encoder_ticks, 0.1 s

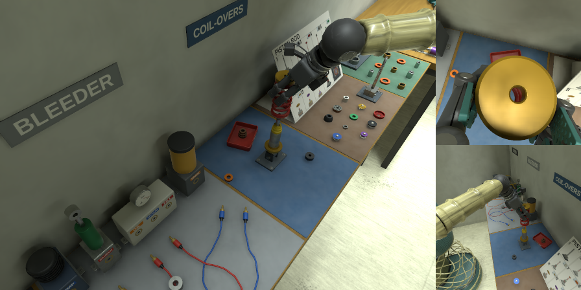R joints 142 46 54 109 -82 -67 -123, 772 -232 297, 51 -1 -86, -1 -100 0, 53. Torso joints 484. Camera 429 372 818, 48 -47 -74, -71 -70 -1
3662,2575,2666,3285,1114,1283,647,53,484

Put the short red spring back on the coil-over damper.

3652,2582,2659,3301,1095,1295,662,44,485
